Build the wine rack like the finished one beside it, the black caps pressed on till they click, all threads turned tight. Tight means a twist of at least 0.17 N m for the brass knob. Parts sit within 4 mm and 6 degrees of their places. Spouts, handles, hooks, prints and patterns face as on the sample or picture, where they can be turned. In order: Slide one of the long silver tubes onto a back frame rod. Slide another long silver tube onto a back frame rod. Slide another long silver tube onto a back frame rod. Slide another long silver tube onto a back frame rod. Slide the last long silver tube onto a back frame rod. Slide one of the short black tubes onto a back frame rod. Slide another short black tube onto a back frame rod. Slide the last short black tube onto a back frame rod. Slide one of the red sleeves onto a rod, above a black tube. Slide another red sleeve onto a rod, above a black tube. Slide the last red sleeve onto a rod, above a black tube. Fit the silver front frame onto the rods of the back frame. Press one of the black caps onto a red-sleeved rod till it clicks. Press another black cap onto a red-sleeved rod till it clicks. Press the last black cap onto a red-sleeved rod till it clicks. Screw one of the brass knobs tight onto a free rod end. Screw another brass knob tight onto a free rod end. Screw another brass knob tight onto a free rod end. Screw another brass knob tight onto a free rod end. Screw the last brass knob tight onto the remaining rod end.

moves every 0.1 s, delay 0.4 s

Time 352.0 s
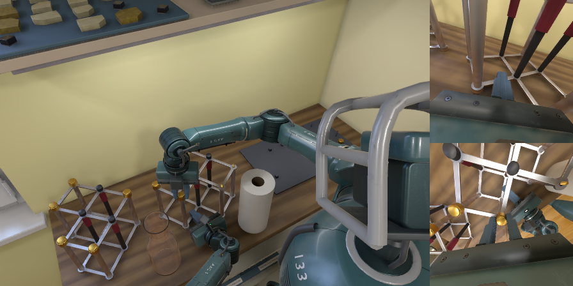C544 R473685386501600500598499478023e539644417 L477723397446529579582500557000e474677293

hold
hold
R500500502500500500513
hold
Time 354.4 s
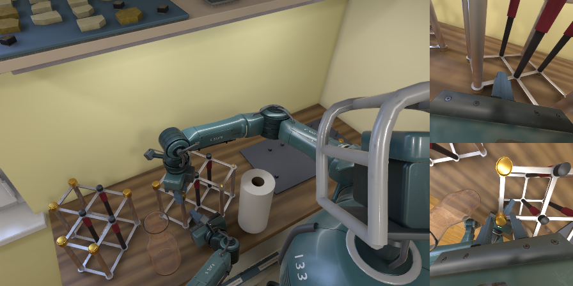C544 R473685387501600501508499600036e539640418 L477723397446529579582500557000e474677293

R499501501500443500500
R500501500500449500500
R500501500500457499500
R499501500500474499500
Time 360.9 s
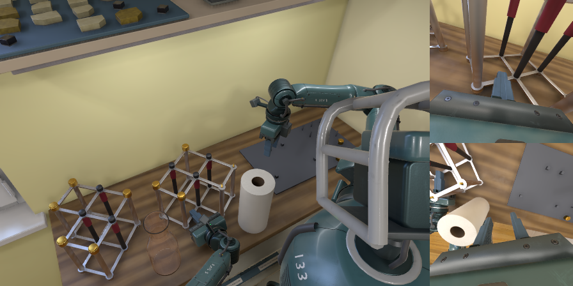C544 R548675423499600500549501587039e622629423 L477723397446529579582500557000e474677293

R547527527500479500500e528492473
R547526527500478500500e524493475
R547526526500478499500e517493480
R547526526501479499500e512495484
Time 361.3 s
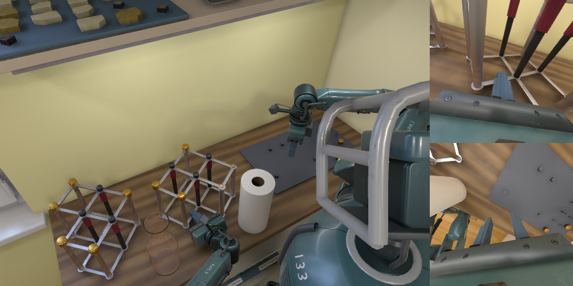C544 R568685433499600500522501598039e638624411 L477723397446529579582500557000e474677293

R547526526501479499500e511497486
R547526526500479500500
R547526526500479500500
R547527526500479499500
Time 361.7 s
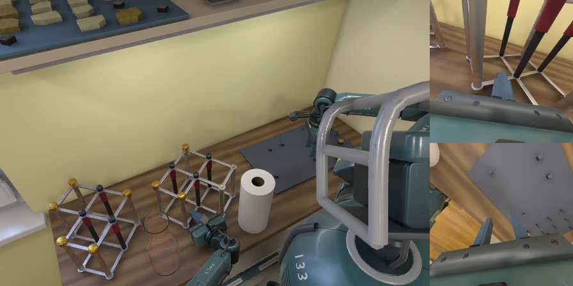C544 R588696443499600499492501600039e646622402 L477723397446529579582500557000e474677293

R547526526500478499500e500507501
R541523523500481499500
R533518519500485499500
R520511512501490499500
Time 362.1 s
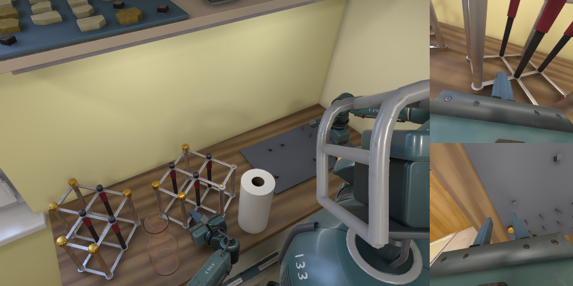C544 R608707453499600499463501593039e648621399 L477723397446529579582500557000e475677293

R509505505
hold
R499500501500500500500
hold
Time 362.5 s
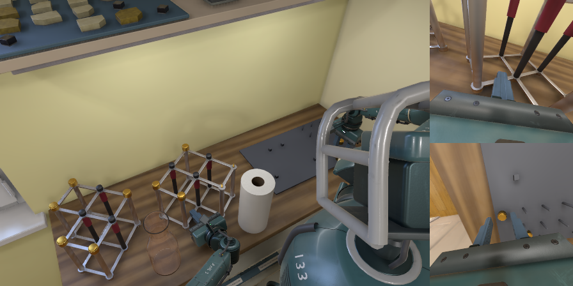C544 R621714459500600498445502583039e647624400 L477723397446529579582500557000e474677293

hold
R500506501
R501513501
R501519501
R500521501
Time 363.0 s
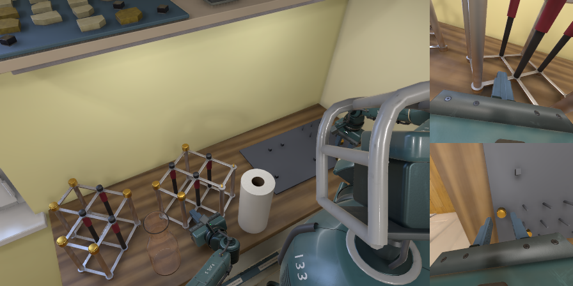C544 R623715460500600499443501582039e647624401 L477723397446529579582500557000e474677293

R499518501
R499512501
R500506501
hold
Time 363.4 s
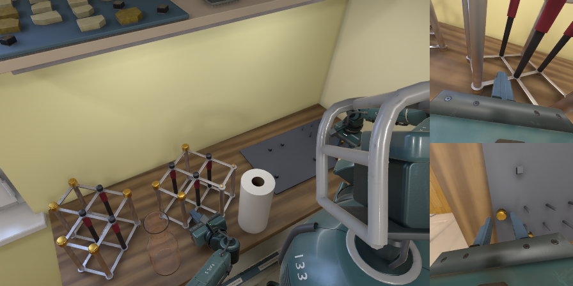C544 R623720460500600499443501582039e645625403 L477723397446529579582500557000e474677293

hold
hold
R500500500500500499479
hold
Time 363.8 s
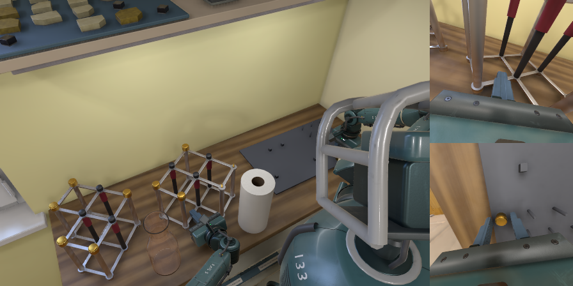C544 R623725460500600499443501582039e644626405 L477723397446529579582500557000e474677293

hold
hold
hold
hold
hold
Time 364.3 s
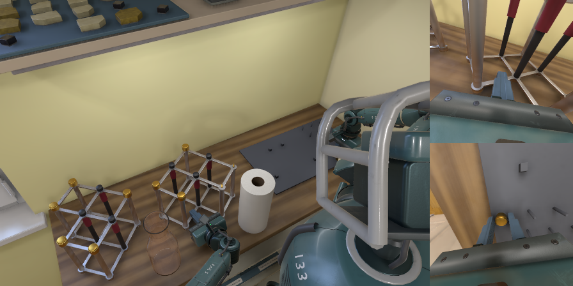C544 R623724460501600499443501582025e644626405 L477723397446529579582500557000e474677293

R499501500500500500490
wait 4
R494489498500497500500e505499494
R486477495500492500500e508496490
R473471489500483500500e507495491
R461472483500476500500
R453475480500472500500
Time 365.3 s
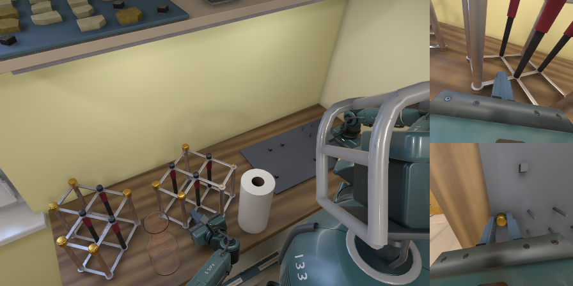C544 R623724460501600499443501582023e645626404 L477723397446529579582500557000e474677293

R451478479499470500500
R450480479499469500500
R450481479500468500500
R450481478500468500500e489505513
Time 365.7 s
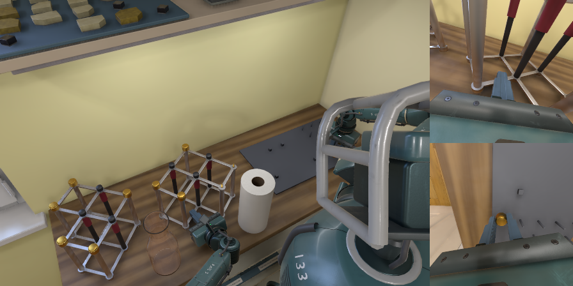C544 R610713455501600500423501564023e647623401 L477723397445529579582500557000e474677293

R449481478499469500500e487510516
R449481479499469501500
R450481479500469501500
R450482478500469500500
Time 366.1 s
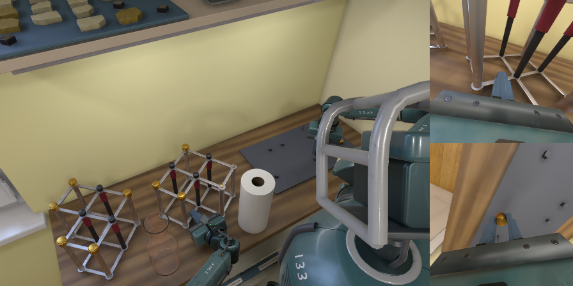C544 R590704447501600500403501524023e644623405 L477723397445529579582500557000e474677293

R450482478500469500500
R450482478499469500500
R450481479499469500500
R450481479500469500500
